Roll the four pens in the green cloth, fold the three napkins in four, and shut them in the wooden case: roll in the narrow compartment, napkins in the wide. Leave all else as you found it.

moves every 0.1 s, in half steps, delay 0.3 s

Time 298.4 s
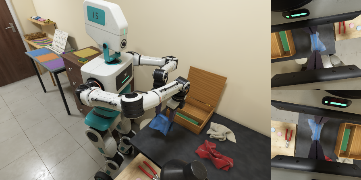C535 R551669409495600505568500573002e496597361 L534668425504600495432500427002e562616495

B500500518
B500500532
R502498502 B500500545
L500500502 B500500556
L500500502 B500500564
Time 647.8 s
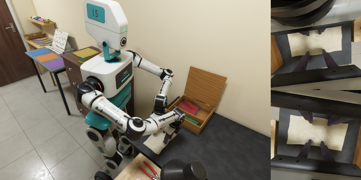C535 R552719411491599508569501572040e498635365 L536713427501600499431500428058e558643500

hold
R500502500
R500504500
R498506502
R498508502
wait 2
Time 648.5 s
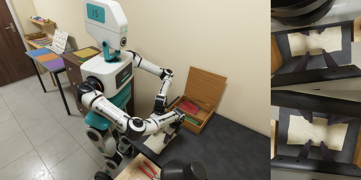C535 R552719410491599508569500572042e498635365 L536713427501600498431500428058e558643500

R498508500500500502493
hold
hold
hold
R498508500500500502496
hold
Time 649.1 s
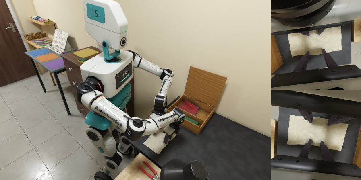C535 R552719411492599508570500572035e498635365 L536713427501600498431500428058e558643500

hold
hold
R496508500500500500494
hold
hold
hold
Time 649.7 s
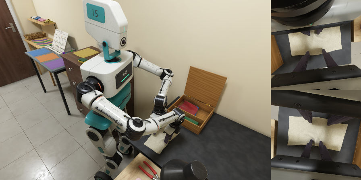C535 R553719411491599508570500572031e498635365 L536713427501600498431500428058e558643500

R496508500500500502494
hold
hold
R496510500
R496510500500500502495
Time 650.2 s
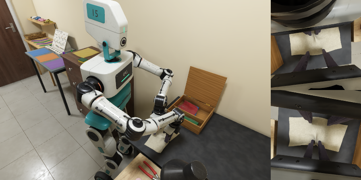C535 R553719411492599508569500572020e497635364 L536713427501600498431500428058e558643500

hold
hold
hold
R496510500500500502494
hold
hold
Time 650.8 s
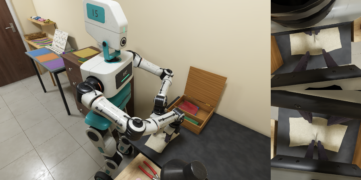C535 R553719411492599508569500572015e497635364 L536713427501600498431500428058e558643500

hold
R496510498500500502497
hold
R496510498500500502503
hold
R496510498500500502495
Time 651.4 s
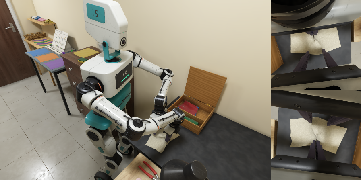C535 R553719411492599508569500572005e498635365 L536713427501600498431500428058e558643500

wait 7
R496508498
hold
hold
R496500498
R496490498
R498480498
R500476500
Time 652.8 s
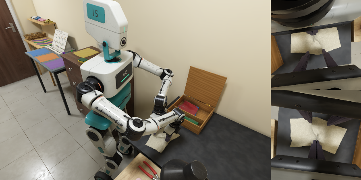C535 R553719411491599508569500572002e498635365 L536713427501600498431500428058e558643500

R500476500
R500478498
R500486498
R500496500
hold
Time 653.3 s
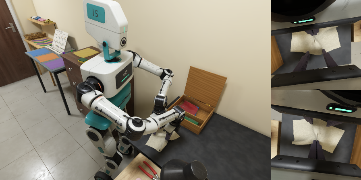C535 R552714411491599508569500572002e497633363 L536713427501600498431500428058e558643500

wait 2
L500508500
L500516500
L502520500
L502520500
L502520500
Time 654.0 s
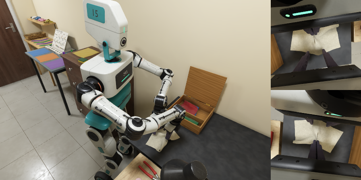C535 R552712410491599508569501572002e497632363 L536714427501600498431500428058e558643500

L502518500
hold
L500504500
hold
hold
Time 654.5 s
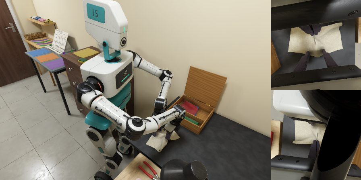C535 R552713410491599508569501572002e497632363 L537719427501600499431500428058e557645500

hold
L500502500
L500504500
L500506500
R500500500
hold
hold
L500506500500500500494
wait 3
L500506502500500500495
hold
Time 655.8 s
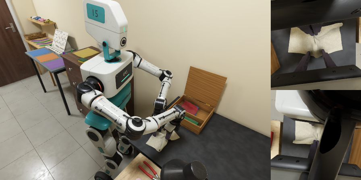C535 R552713410491599508569501572002e497632363 L537719427501600499431500428052e556645500

L500508502
hold
L500508502500500502495
hold
L500506502
hold
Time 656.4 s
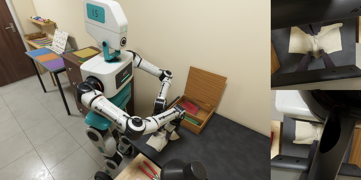C535 R552712410491599508569501572002e497632363 L537719427501600498431500428043e556645500

L500508502500500500495
hold
L500506500
hold
L500506500500500500495
hold
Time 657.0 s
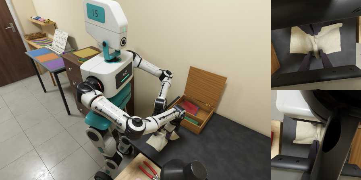C535 R552712410491599508569501572002e497632363 L537719427501600498431500428038e556645500

hold
L500508502
L500506502500500502495
hold
hold
L500508500
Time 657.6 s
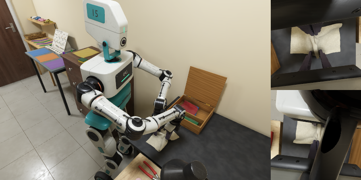C535 R552712410491599508569501572002e497632363 L537719427501600498431500428033e556645500

L500508500500500500495
hold
hold
hold
L498508502500500500495
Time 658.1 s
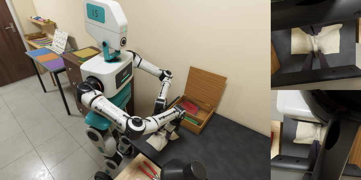C535 R552712410491599508569501572002e497632363 L537719427501600498431499428023e556645500

hold
hold
hold
L500508502500500502495
hold
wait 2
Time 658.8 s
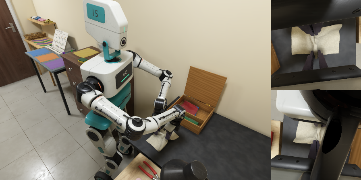C535 R552712410491599508569501572002e497632363 L537719427502600498431500428019e556645500

L500508502502500500495
hold
hold
hold
L498508502500500500497
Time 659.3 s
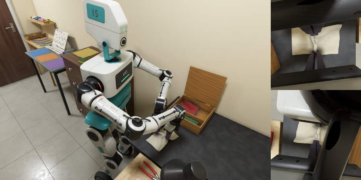C535 R552712410491599508569501572002e497632363 L537719427501600498431499428009e556645500

hold
L500508502500500500504
hold
L500508502500500500495
hold
hold
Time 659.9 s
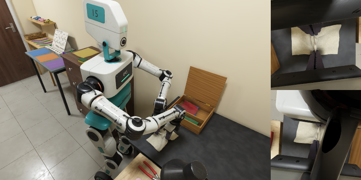C535 R552712410491599508569501572002e497632363 L537719427501600498431499428004e556646500

hold
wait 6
R500500500500502500500 L500504502502502500500
R502498500 L500500502
R502494498 L500494502500502500500
R502490500500502500500 L500486500500504500500
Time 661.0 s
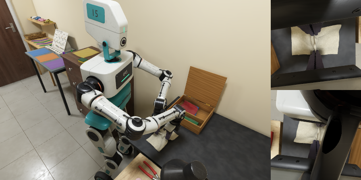C535 R552712410491599508569501572002e497632363 L537719427501600498431499428003e556646500

R500486500498504498500 L498476500
R500482500 L498470498500502500500
R502474500 L500462500
R502466500 L500454500500500498500
R500454500500498500500 L498446500498498498500
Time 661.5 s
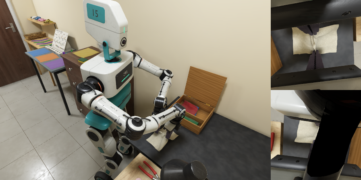C535 R552710410492599508571500570002e497631362 L536716427501600498429500430003e557644500

R500442498498496498500 L498436498498498498500
R500436498 L498432498498498498500
R500436498498498500500e504460496 L498430498498498498500
R500436500 L498432498
R502436500500498500500 L498434498500498500500e507462489
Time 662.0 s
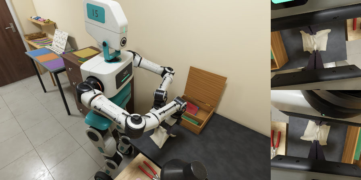C535 R552698410493600507570500571002e497626361 L536701426503600497430500429003e559639500

R500438498 L498436498
R500440498498498500500 L498438498500498498500e507454491
R500442498 L498444498e509444495
R500446498 L500448498e506452497
R500454496500500498500 L500454498e502468496
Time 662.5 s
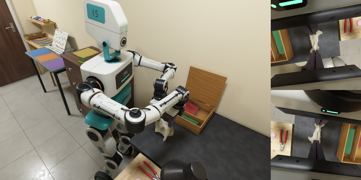C535 R552680410493600506569500572002e498616360 L536683426504600496431500428003e561630497

R500462498 L500462498500498500500e502466498
R500478498 L500478498e502472500
L500492500e502490502
hold
hold
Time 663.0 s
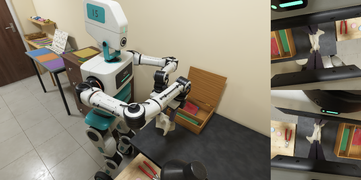C535 R552667409494600505569500573002e498609360 L536670425506600496432501427003e562617496

hold
hold
hold
hold
hold
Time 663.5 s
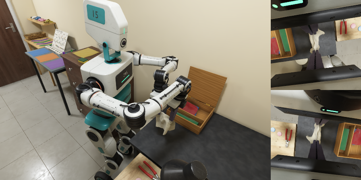C535 R552667409494600505569500573002e498609360 L536670425505600496432500427003e562616496

hold
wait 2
B500500503
B500500512
B500500525
R502500502498498500500 B500500539
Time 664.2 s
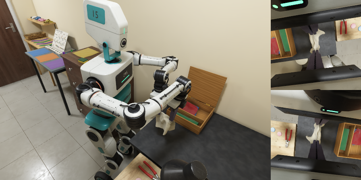C535 R553667409494600505569500573002e498610360 L536670425505600496432500427003e562616496

R502500504 L502500502 B500500550
B500500560
L500500502 B500500567
B500500572
B500500574
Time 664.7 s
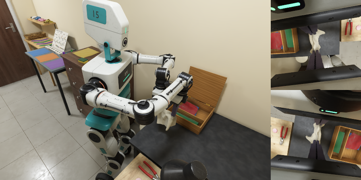C535 R558667421494600504559500580002e509609366 L540670435506600496440501420003e558616508

B500500574
B500500571
B500500566
B500500559
B500500550
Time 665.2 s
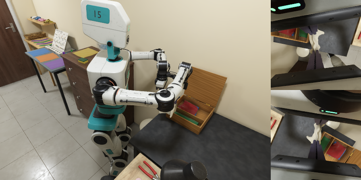C535 R566667452493600502536501593002e534609386 L544670461507600498464500407003e543616536

R500500500502500500500 B500500539
R500500498 B500500526
L500500498 B500500512
L500500498500500500500
R500500498 L500500498
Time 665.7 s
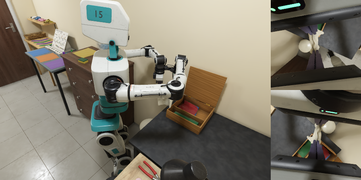C535 R566667477492600501515500599002e549609405 L543670481507600499484500401003e526616554

hold
hold
hold
R511500489500506500500 L511500493500506500500
R522500478500514500500 L523498488500514500500
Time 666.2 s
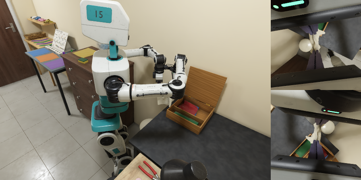C535 R566667479492600501513500599002e550610407 L543670482507600499486500401003e524616555

R530500469500518500500 L534498484500518500500
R534500466500522500500 L538498480498520498500
R538500462500524500500 L543498479498524498500
R541500456500526500500 L547498475500526498500
R546500451498528498500 L555502472500528498500
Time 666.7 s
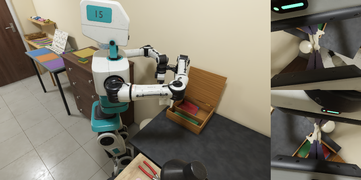C535 R570667475492600502522500598002e550610404 L547670480506600499478500403003e525616553

R548502445498532498500 L560502470500530498500
R548504445500534500500 L562504471498534500500
R546508449500532500500e493498471 L560506470498534500500
R539518454498528498500 L551518471500528498500
R530526461498522498500 L543528475500522496500
